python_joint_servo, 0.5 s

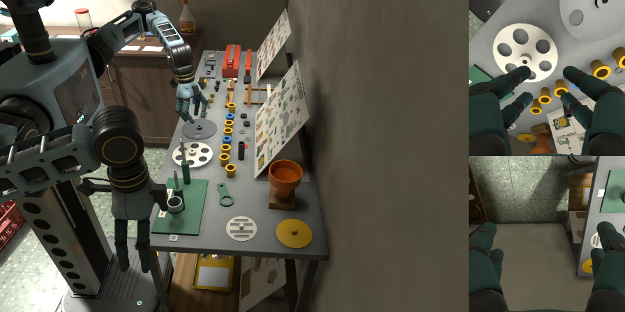R joints -15 106 31 106 -71 99 114, 404 -400 1148, 0 0 -100, 0 100 0, 112, tips 19 -66 131, 19 66 131, -19 66 131, -19 -66 131. L joints 120 71 -124 134 -90 70 114, 383 218 1005, 14 -12 -98, 60 80 -1, 36, tips 19 26 131, 19 -26 131, -19 -26 131, -19 26 131. Torso joints 742. Base. Camera 588 -749 1631, -5 77 -64, 100 6 0
right.servo_j([-0.268, 1.849, 0.537, 1.847, -1.238, 1.734, 1.988])
right.gripper.move(0.112)
right.move_thumb(0.019, -0.066, 0.131)
right.move_index(0.019, 0.066, 0.131)
right.move_middle(-0.019, 0.066, 0.131)
right.move_ring(-0.019, -0.066, 0.131)
left.servo_j([2.100, 1.241, -2.156, 2.335, -1.571, 1.229, 1.983])
left.gripper.move(0.036)
left.move_thumb(0.019, 0.026, 0.131)
left.move_index(0.019, -0.026, 0.131)
left.move_middle(-0.019, -0.026, 0.131)
left.move_ring(-0.019, 0.026, 0.131)
torso.move(0.742)
base.move(0.000, 0.000, 0.000)

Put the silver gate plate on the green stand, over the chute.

right.servo_j([-0.270, 1.853, 0.537, 1.844, -1.237, 1.733, 1.987])
left.servo_j([1.928, 1.585, -2.187, 2.228, -1.778, 1.198, 1.813])
left.move_index(0.019, -0.027, 0.131)
